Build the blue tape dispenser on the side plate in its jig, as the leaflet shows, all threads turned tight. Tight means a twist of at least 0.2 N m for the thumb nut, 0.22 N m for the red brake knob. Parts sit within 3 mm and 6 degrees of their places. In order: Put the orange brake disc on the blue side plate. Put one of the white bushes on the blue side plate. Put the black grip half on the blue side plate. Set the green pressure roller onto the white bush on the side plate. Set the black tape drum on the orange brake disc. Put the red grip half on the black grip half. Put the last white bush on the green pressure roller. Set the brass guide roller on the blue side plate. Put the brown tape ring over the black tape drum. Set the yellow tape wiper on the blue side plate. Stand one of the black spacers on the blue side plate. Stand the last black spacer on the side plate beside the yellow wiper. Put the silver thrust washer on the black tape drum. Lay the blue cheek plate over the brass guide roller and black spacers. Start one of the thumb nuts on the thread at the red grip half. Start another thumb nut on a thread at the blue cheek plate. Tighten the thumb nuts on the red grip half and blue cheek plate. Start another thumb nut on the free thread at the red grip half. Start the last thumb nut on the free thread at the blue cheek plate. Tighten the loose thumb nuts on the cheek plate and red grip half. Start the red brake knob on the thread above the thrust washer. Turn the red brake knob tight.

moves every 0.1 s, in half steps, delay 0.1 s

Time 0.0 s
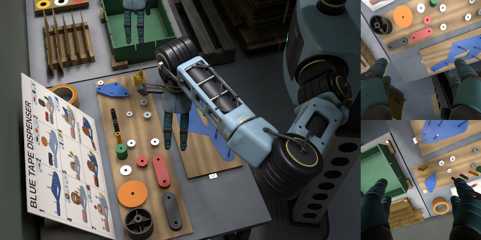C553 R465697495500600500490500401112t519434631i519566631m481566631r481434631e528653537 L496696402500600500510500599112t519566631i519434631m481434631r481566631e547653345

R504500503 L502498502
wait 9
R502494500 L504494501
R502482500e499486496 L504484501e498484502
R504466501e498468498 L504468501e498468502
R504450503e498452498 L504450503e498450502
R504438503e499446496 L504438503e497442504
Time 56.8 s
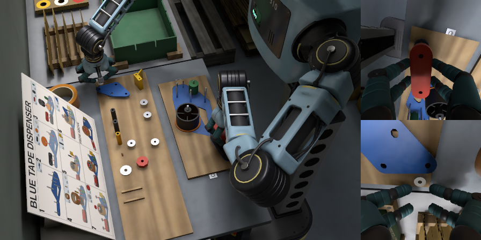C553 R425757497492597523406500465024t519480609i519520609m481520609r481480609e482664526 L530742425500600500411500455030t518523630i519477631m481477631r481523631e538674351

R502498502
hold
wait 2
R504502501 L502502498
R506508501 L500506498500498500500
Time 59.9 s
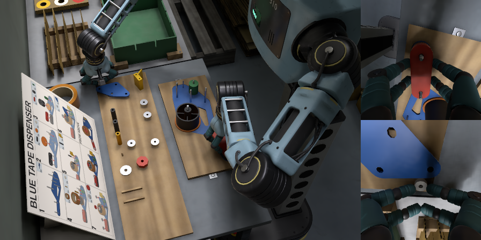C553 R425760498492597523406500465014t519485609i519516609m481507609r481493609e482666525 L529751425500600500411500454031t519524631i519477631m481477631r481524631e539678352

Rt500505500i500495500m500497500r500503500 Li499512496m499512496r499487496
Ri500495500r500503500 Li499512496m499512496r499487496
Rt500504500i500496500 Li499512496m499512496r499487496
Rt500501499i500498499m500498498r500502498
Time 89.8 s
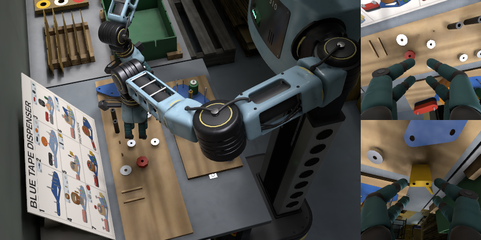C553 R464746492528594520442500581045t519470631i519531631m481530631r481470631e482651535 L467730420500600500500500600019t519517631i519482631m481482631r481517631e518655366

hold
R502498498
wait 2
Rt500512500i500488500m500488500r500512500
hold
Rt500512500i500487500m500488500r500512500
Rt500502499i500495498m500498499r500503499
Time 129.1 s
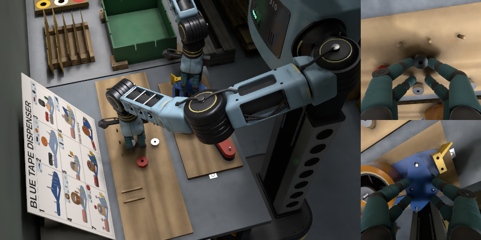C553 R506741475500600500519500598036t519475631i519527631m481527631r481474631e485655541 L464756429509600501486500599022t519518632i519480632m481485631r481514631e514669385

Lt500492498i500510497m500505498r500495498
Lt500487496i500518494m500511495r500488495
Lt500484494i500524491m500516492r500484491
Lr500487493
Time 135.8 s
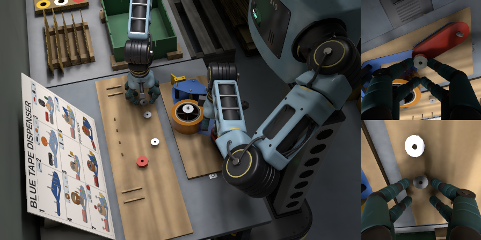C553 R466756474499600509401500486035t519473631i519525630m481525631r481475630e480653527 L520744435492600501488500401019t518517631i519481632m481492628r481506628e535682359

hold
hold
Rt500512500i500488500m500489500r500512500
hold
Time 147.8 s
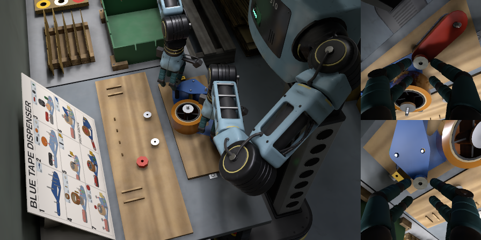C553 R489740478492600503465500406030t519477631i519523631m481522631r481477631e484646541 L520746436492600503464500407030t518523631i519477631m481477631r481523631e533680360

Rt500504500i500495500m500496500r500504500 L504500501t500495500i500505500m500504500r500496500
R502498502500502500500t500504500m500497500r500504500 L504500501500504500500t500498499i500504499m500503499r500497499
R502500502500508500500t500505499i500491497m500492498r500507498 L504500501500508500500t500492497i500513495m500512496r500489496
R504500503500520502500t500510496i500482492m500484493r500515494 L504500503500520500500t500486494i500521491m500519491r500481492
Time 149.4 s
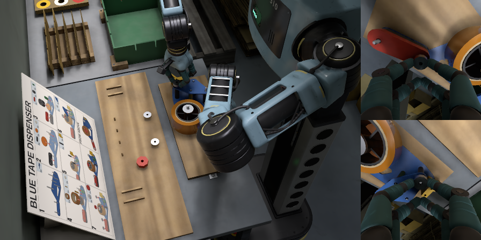C553 R497740480506600506427500568018t518483630i519517631m481505627r481493627e488656547 L528746438506600506427500568018t519517630i519482631m481495626r481506627e520662365

R507500479500638500500 L507500479500638500500e478456525
R505500479500638500500 L503500478500640500500e479456527
R499500480500638500500t500514495i500476490m500490495r500510495 L497500479500640500500e479452527
R495502479500638500500 L493502481500638500500e481456529
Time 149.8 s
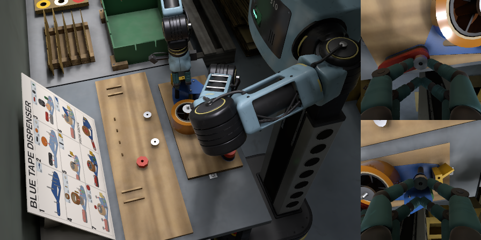C553 R498740476508600500502500600018t518483630i519517631m481505627r481493627e489660548 L529746435508600500502500600018t519517630i519482631m481495626r481506627e516654369

R491502482500638500500 L489502482500638500500e482456534
R488502484500638500500 L486500486500638500500e484454534
R486500488500638500500i500477490m500491495r500509495 L484500487500638500500
R483500491500638502500t500513495 L481500491500638500500
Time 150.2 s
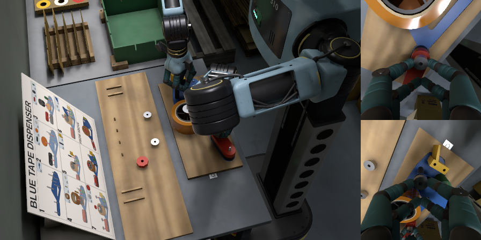C553 R497740473506600494575499566018t518483630i519517631m481505627r481493627e491663549 L528746431505600494576500565018t518517630i519482631m481495626r481506627e513646375

R483500495500640502500 L480500497500638500500
R482500499500640502500e509516506 L480500501500640500500
R481500503498638500500t500514495i500476489m500490495r500510495 L481502505500640500500
R483500507498638500500 L482500509500638500500e494458550
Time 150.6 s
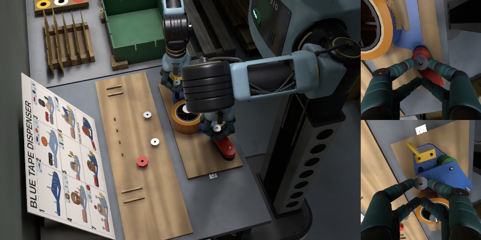C553 R493740472499600492599500488018t518483630i519517631m481505627r481493627e493667550 L524746430499600492599500488018t519517630i519483631m481495626r481506627e511639381

R486500512500638500500 L484500514500638502500e496458550
R488500514500632502500 L487500516500630502500e498460550
R492500511500592502500 L492500511500592500500
R497500506500548502500 L497500508500548500500
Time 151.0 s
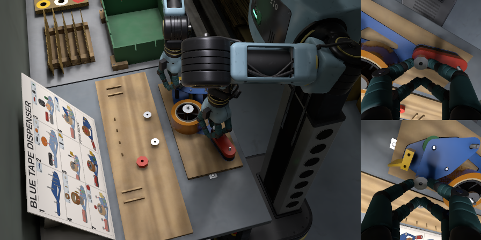C553 R490740474494600495558500419018t518483630i519517631m481505627r481493627e495670551 L521746432493600495558500418018t519517630i519483631m481495626r481506627e511632389

hold
hold
hold
Rt501510497i499482493m500493497r500507497 L502500500t500488496i500519492m500508496r500492496
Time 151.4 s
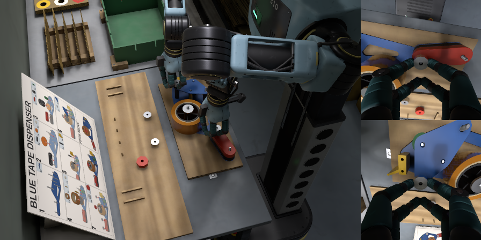C553 R490740474492600496540500408018t518483630i519517631m481505627r481493627e496671551 L520746433492600497539500408018t519517630i519483631m481495626r481506627e511630392

R502500500500498500500t500504499i500494498m500498499r500502499 L502500500500496500500t500496499i500507498m500503499r500497499
R502500498500494500500t500499500i500501500m500501500r500499500 L502500498500492500500t500501500i500499500m500499500r500501500
R503500496500482500500t500497500i500503500m500503500r500497500 L502500498500482500500t500503500i500497500m500497500r500503500
R507500493500444500500t500495500i500505500m500505500r500495500 L507500493500444500500t500504500i500495500m500495500r500505500
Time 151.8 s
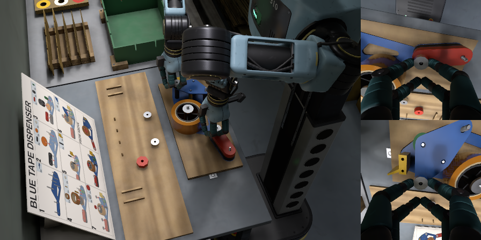C553 R490740474492600496542500409021t518481631i519519631m481506628r481492628e496670551 L520746433493600497542500409021t519519631i519481631m481494627r481508627e511630391

R512500488500402500500t500493500i500506500m500513502r500489502 L512500488500402500500t500506500i500494500m500488502r500511502
R516498486500372500500t500496500i500504500m500514503r500488503 L516500486500374500500t500506500i500496500m500487503r500512503
R520498487500362500500t500499501m500512503r500490503e485476494 L520498487500364500500t500502500m500489503r500510503
R522498491500360500500r500494502 L522500491500360500500t500499500m500493502r500507502
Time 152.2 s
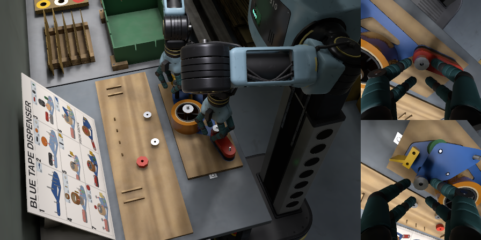C553 R491740473496600493585500447033t518475631i519524631m481518630r481481630e495669551 L522746431496600493584500446033t519525631i519476631m481483629r481518629e511634386

R523498496500360500500t500501500m500504501r500496501 L523500496500360500500m500495501
R522498502500358500500 L522500500500360500500m500497501e510542463
R521498505500358500500 L522500503498360500500e509538467
R521500509500358500500m500501500 L521498509500360500500
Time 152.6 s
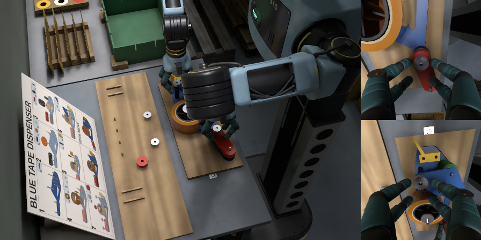C553 R495740472503600492596500529032t518476631i519524631m481523631r481477631e492665550 L526746431503600492596499528032t519524631i519476631m481477631r481523631e512642378

R518498513500360500500 L518498513500360500500
R514498514500360500500e487478492 L514500514500360500500
R509498518500360500500e487476490 L512500516500360500500
R507500519500358500500e487476490 L507500517500360500500
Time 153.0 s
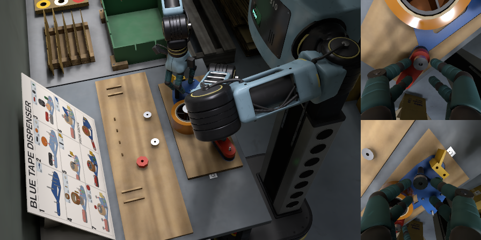C553 R498740475508600497541500591032t518476631i519524631m481523631r481477631e491662549 L528746433508600497543499590032t519524631i519476631m481476631r481523631e514649372

R503500521500358500500e489480490 L503500521500360500500
R499500520500358500500e489480490 L499500520500360500500
R493498517500360500500e489480490 L495500519500360500500
R490498515500360500500e488478486 L492498515500360500500
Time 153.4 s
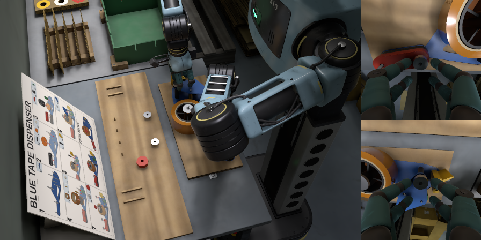C553 R498740478508600503458500591032t518476631i519524631m481524631r481477631e489658548 L528746437508600504460500592032t519524631i519476631m481476631r481523631e518657367

R488498512500360500500 L488500512500360500500
R484498510500358500500 L484500510500360500500
R483498507500358500500 L483500505500360500500e529546484
R482498501502358500500 L482500501500358500500e529544486
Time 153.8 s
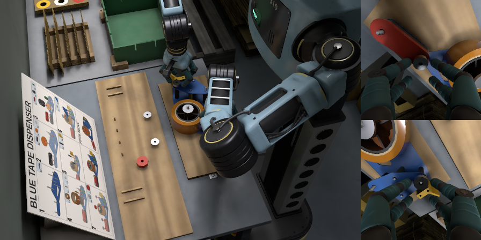C553 R495740480502600508404500528032t518476631i519524631m481524631r481477631e487655546 L526746439503600508405500531032t519524631i519476631m481476631r481523631e522665363

R482500497502360500500 L482498499500360500500e528542488
R483500493500360500500 L483500493500360500500e532544491
R483500489500360500500 L485500490500360500500e533544493
R488498486500360500500 L488500486500360500500e533544493
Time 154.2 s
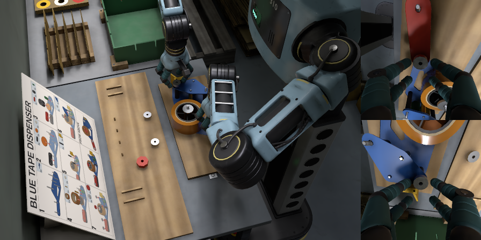C553 R491740480496600507416500447032t518476631i519524631m481524631r481477631e485651544 L522746439496600508414501449032t519524631i519476631m481476631r481523631e527673360

R490498484500366500500 L490500484500366500500e533542497
R496498487500406500500 L496500489500406500500
R499498494500452500500 L499500494
hold
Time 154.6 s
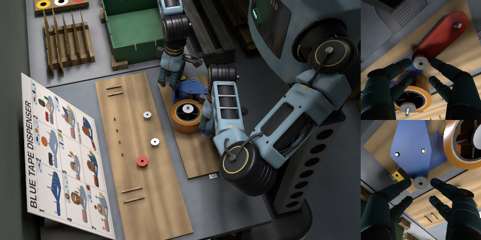C553 R489740478492600502470500405032t518476631i519524631m481524631r481477631e484647542 L520746436493600503468501405032t519524631i519476631m481476631r481523631e533680360

R502500500 L502498500500498502500
L502498500
hold
Rt500505500i500494500m500495500r500505500 L502500500500500500500t500495500i500505500m500505500r500496500
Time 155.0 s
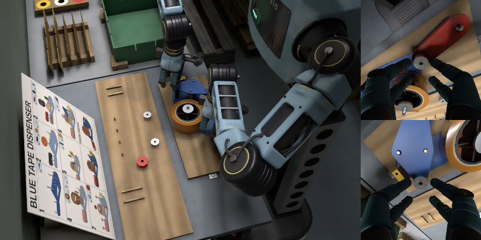C553 R489740478492600502473500404032t518476631i519524631m481524631r481477631e484646542 L520746436492600503471500404032t519524631i519476631m481476631r481523631e533681360

hold
Rt500505500i500494500m500495500r500505500 Li500505500m500505500
Ri500498500r500502500 L502500500500502500500t500496500i500505500m500505500r500496500
R502498500500502500500t500504499i500492498m500493498r500507498 Lt500499500i500501500m500501500r500500501
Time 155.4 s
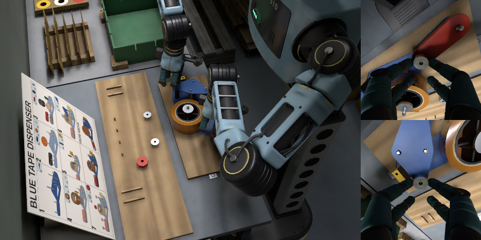C553 R489740478492600502473500404022t518481631i519519632m481519631r481481631e484646541 L520746436492600503471500404023t519520631i519481631m481481631r481519631e533681360

R502498500500508500500t500510496i500483493m500485494r500515494 L502500500500508500500t500494498i500509497m500508497r500492498
R504500503500522500500t500515494i500475489m500478490r500522490 L504500503500520500500t500488495i500518492m500516493r500484493
R507500507500558500500t500515494i500477489m500483492 L507500507500558500500t500485494i500524489m500521490r500478490
R510498512500598500500t500516494i500475489m500488495r500512495 L510498512500598500500i500523490r500484492
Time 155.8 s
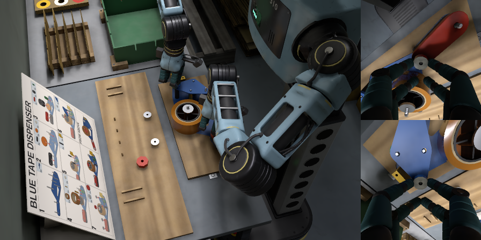C553 R489740478492600503465500406018t518482630i519517631m481506626r481494626e484647542 L520746437492600503463500407019t519517630i519482630m481492627r481509627e533680360

R516498515500626500500m500489495r500511495e505520509 L514498514500626500500t500484494i500524490m500511495r500489495e467456503
R518498513502638500500i500476489 L518498513500638500500e463452506
R521500509502640500500 L521498507500640500500e464450508
R521500505500642500500 L522500503500640500500e468454509
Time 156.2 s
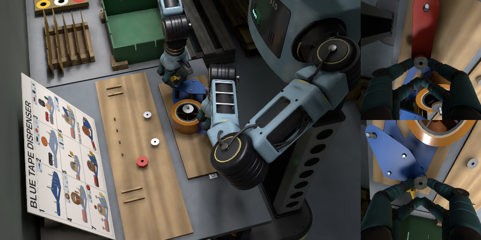C553 R492740480496600508411500454018t518483630i519517631m481506627r481494627e485650543 L522746439497600508410500457018t519517630i519483631m481495626r481506626e528674361

R522500502500640500500 L522500500500640500500e469454513
R523500498500640500500 L523500496502640500500e469450517
R522500491502640500500 L520500491502640500500
R520500489500642500500 L518500487500640500500
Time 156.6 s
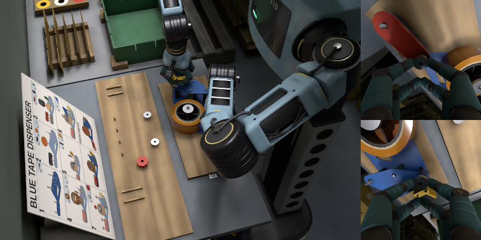C553 R495740481504600508407500536018t518483630i519517631m481506627r481494627e487654546 L526746439503600508408500539018t519517630i519483631m481495626r481506627e523666363

R517500484500642500500 L515500484500640500500
R513500482500640500500 L511500482500640500500
R509500479500640500500e507518505 L507500481500640500500e477454527
R505500479500640500500 L503500478500640500500e477452531
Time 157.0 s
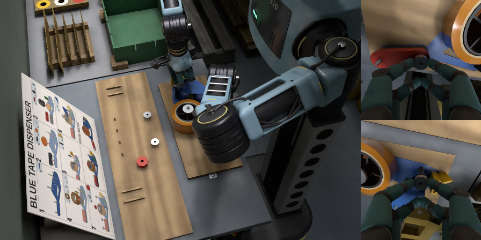C553 R498740478508600503466500594018t518483630i519517631m481506627r481494627e489659548 L529746436508600503468500595018t519517630i519482631m481495626r481506627e518658366

R499500480500640500500 L497500479500640500500e478454533
R495502479500640500500 L493502481500640500500e480456533
R493502481500642500500 L489502482502640500500e483454532
R488502484500642500500 L486500484502640500500
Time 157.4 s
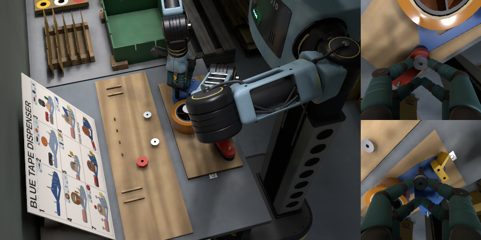C553 R498740474508600496548500588018t518483630i519517631m481506627r481494627e490661549 L529746433508600496550500587018t519516630i519482631m481495626r481506627e514650372

R486500488500640500500 L484500487500640500500
R483500491500640500500 L481500493500640502500
R483500495500640500500 L480500497500640500500
R482500499500642500500e510516504 L480500501500640500500
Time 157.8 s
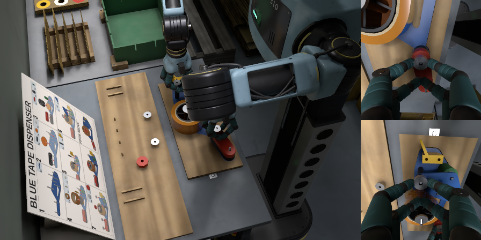C553 R495740472502600492598500521018t518483630i519517631m481506627r481494627e492665550 L525746430502600492598500520018t519517630i519483631m481495626r481506627e512642378

R481500503500642500500e508514503 L481500507500640500500
R483500507500642502500 L482500511500640502500e494458552
R486500512500640502500 L484500514500640502500e497458556
R488500514500632500500 L487500516500632500500
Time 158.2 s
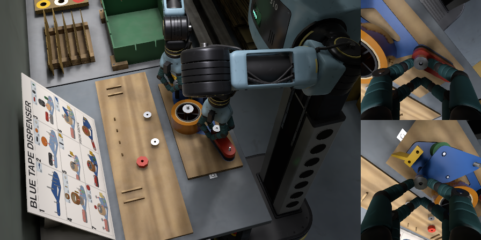C553 R491740473495600493580500440018t518483630i519517631m481506627r481494627e494668551 L522746431495600493580500440018t519517630i519483631m481495626r481506627e511635385

R494500511500594500500 L492500513500594500500
hold
L502500502500516500500
hold
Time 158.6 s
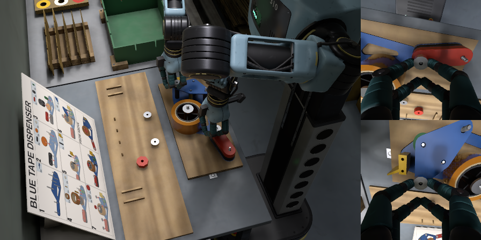C553 R490740475493600497540500408018t518483630i519517631m481506627r481494627e496671551 L520746433492600497540500408018t519517630i519483631m481495626r481506627e511630392

hold
Rt501512496i499481492m500492496r500508496 L502500500t500489496i500519492m500508496r500492496
Rt500504499i500493498m500497499r500503499 L502500500500498500500t500496499i500507498m500503499r500497499
R502500498500494500500t500499500i500501500m500501500r500499500 L502500500500492500500t500501500i500499500m500499500r500501500
R503500496500482500500t500497500i500503500m500503500r500497500 L504500499500482500500t500503500i500497500m500497500r500503500
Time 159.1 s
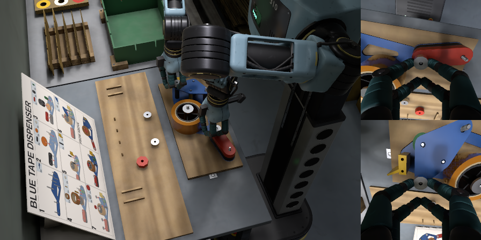C553 R490740475492600497540500408019t518482631i519517631m481506627r481494627e496671551 L520746433492600497540500408019t519518631i519483631m481495627r481506627e511630392

R507500493500444500500t500495500i500505500m500505500r500495500 L507500493500444500500t500504500i500495500m500495500r500505500
R512500488500404500500t500494500i500506500m500512502r500489502 L512500488500404500500t500506500i500494500m500488502r500511502
R516498486500374502500t500496500i500504500m500513503r500488503e488480496 L516500486500374500500t500506500i500496500m500487503r500512503
R518498487500364500500t500499500i500502500m500511503r500489503e486476496 L518498487500364502500t500501500m500489503r500510503
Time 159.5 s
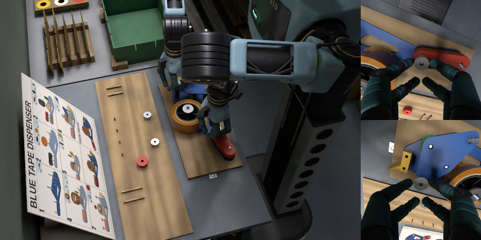C553 R490740474494600495564500423029t518477631i519522631m481511628r481488628e495670551 L521746432494600495564500423028t519523631i519478631m481489627r481512627e511632389

R520498491500360500500m500507502r500493502e486476496 L522500491500360500500m500493502r500507502
R521498495500360500500r500495501e487478494 L523500496500360500500m500496501
R522498502500360500500 L522500500500360500500m500497501r500503501
R521498505500360500500 L522498503500360500500
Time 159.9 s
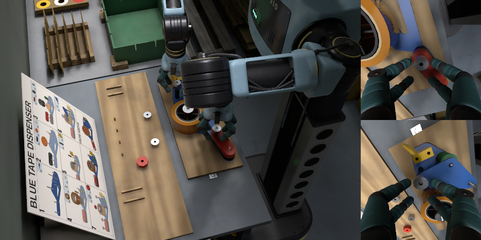C553 R494740472500600492600500496032t518476631i519524631m481522631r481478631e493666550 L524746431500600492600500496032t519524631i519476631m481478630r481522630e511640381

R521498509500360500500 L521500509500360500500
R518498511500360500500 L520500513500362500500
R516498515500360500500e487478492 L516500515500362500500e515540470
R511500518500360500500e487476492 L511500518500360500500
